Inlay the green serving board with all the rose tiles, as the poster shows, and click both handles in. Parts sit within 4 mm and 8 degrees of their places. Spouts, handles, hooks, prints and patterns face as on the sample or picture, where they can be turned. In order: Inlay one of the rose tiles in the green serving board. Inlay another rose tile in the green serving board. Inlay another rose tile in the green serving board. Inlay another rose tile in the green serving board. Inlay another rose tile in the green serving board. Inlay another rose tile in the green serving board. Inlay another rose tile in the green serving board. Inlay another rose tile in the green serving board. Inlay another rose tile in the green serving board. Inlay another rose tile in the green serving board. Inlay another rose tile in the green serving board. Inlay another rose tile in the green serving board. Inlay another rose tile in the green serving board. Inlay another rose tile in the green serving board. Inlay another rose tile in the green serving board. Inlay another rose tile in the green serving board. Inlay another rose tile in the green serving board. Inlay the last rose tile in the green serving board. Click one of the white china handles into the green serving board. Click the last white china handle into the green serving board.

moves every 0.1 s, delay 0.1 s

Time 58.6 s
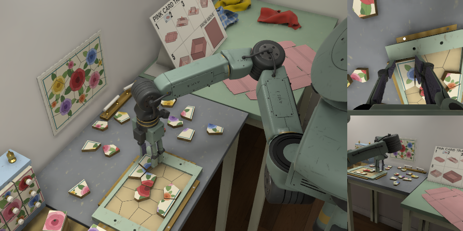C543 R480735459500600500575500434047e565667488

hold
hold
R500500500500500500510
hold
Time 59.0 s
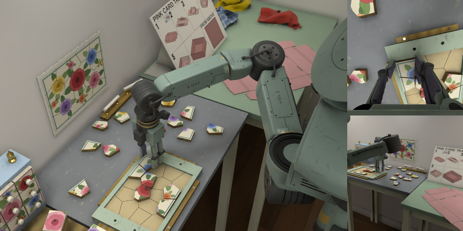C543 R479735459500600500575500434047e565667488

hold
hold
hold
hold
R500498500
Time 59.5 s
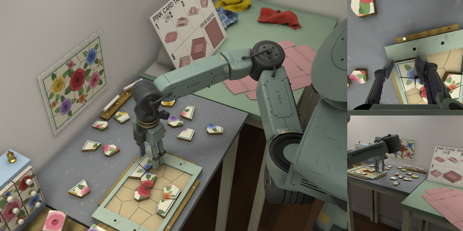C543 R479735459500600500575500434057e565667488

R500494500
R500490502
R501488504
R503489513500499500500
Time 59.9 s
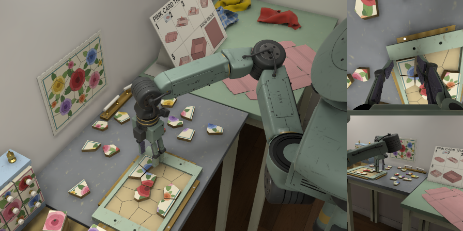C543 R480732460500600500575500434057e566666488

R504493527500498500500
R506497543500496500500
R509499555500494499500
R511500562500492500500
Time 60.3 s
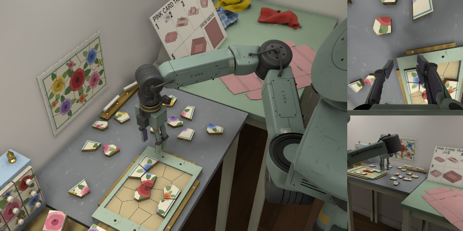C543 R482730476500600500579500438057e572667489

R511500564500491500500e515516505
R511501566500490500500e511515504
R511502566500489500500e506512503
R511503566501490500500e502511503
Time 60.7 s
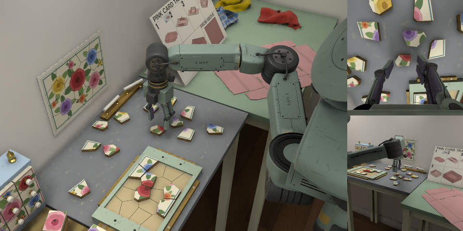C543 R488730503500600499587499450057e577673490

R511505565501491500500
R509507559501492500500
R507508549501495500500
R505506535502497500500
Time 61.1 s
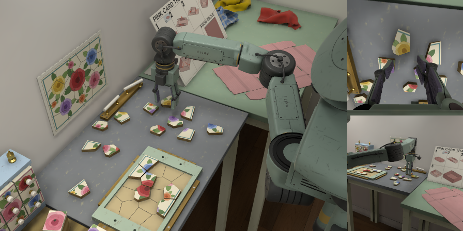C543 R492732527500600499592499460057e575678491

R503504521
R500502509501499500500
hold
hold
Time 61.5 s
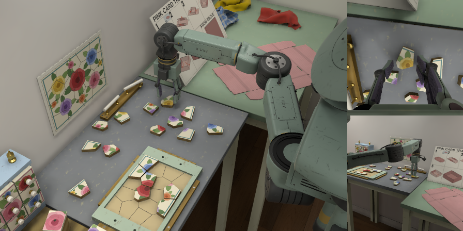C543 R493734533500600499592500461057e573679492

hold
hold
hold
R500504500
R500508500
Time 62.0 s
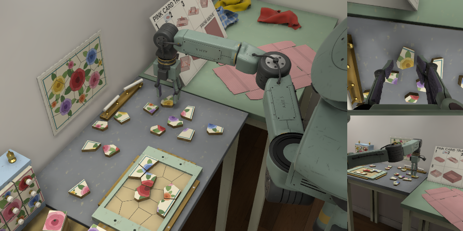C543 R493734533500600500592500461057e573679492

R500510501
R500509501
R500506500
R500504499
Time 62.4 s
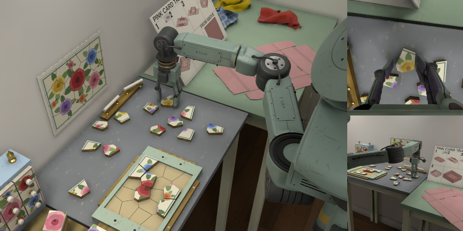C543 R493738533500600500592500461057e573681492

hold
hold
hold
R500500500500499500486
hold
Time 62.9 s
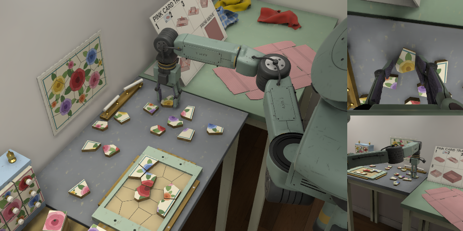C543 R493738533500600500592500462057e573681492

hold
hold
hold
hold
